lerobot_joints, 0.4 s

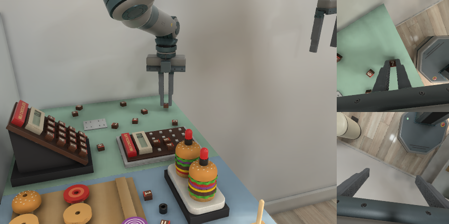R joints 96 -24 144 144 -47 -57 -131, 317 -307 201, 0 0 -100, 0 100 0, 128. L joints 51 38 -85 90 -122 71 18, 553 240 33, 1 1 -100, -61 -79 -1, 17. Torso joints 947. Base. Camera -257 807 460, 74 -52 -43, -58 -81 0
{"right_j1.pos": 96.5, "right_j2.pos": -23.6, "right_j3.pos": 144.1, "right_j4.pos": 144.1, "right_j5.pos": -47.3, "right_j6.pos": -57.3, "right_j7.pos": -130.6, "right_grip.pos": 100, "left_j1.pos": 51.0, "left_j2.pos": 38.5, "left_j3.pos": -85.3, "left_j4.pos": 90.1, "left_j5.pos": -122.2, "left_j6.pos": 71.0, "left_j7.pos": 18.4, "left_grip.pos": 13, "t1.pos": 946.8, "forward.pos": 0.0, "left.pos": 0.0, "turn_left.pos": 0.0}

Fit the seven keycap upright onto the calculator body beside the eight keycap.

{"right_j1.pos": 96.5, "right_j2.pos": -23.6, "right_j3.pos": 144.1, "right_j4.pos": 144.1, "right_j5.pos": -47.2, "right_j6.pos": -57.4, "right_j7.pos": -130.6, "right_grip.pos": 100, "left_j1.pos": 45.0, "left_j2.pos": 50.2, "left_j3.pos": -78.6, "left_j4.pos": 106.3, "left_j5.pos": -124.8, "left_j6.pos": 75.7, "left_j7.pos": 54.5, "left_grip.pos": 0, "t1.pos": 946.7, "forward.pos": -0.1, "left.pos": 0.0, "turn_left.pos": 0.0}
